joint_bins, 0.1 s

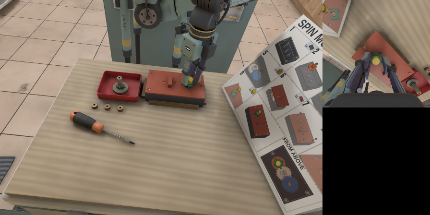R joints -95 108 66 118 62 101 102, 550 190 96, 0 0 -100, 74 -67 1, 32. Torso joints 562. Base. Camera 1032 135 516, -63 -3 -78, -14 99 7

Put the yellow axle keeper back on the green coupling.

128 130 123 124 124 132 129 67 128 128 128 128
